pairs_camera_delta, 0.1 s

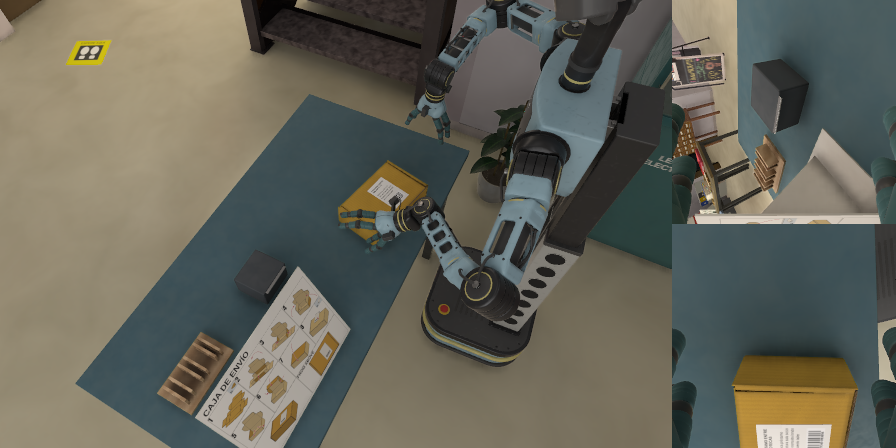R 299 -314 1540, 1 53 85, 76 55 -34, 112, tips 19 -65 131, 19 66 131, -19 65 131, -19 -66 131. L 60 26 1328, -80 24 55, 58 55 60, 112, tips 18 66 131, 19 -66 131, -19 -66 131, -19 66 131. Base. Camera 2121, -4 -54 -84

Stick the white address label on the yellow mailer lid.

R: position x=+1 y=+0 z=+1 rotation rx=+0.1 ry=+0.0 rz=+0.0 thumb thumb_x=+0 thumb_y=+0 thumb_z=+0 middle middle_x=+0 middle_y=+0 middle_z=+0 ring ring_x=+0 ring_y=+0 ring_z=+0 | L: position x=+0 y=+0 z=+0 rotation rx=-0.1 ry=+0.0 rz=+0.0 thumb thumb_x=+0 thumb_y=+0 thumb_z=+0 index index_x=+0 index_y=+0 index_z=+0 middle middle_x=+0 middle_y=-1 middle_z=+0 ring ring_x=+0 ring_y=+0 ring_z=+0 | base forward=+0 left=+0 turn_left=+0.0
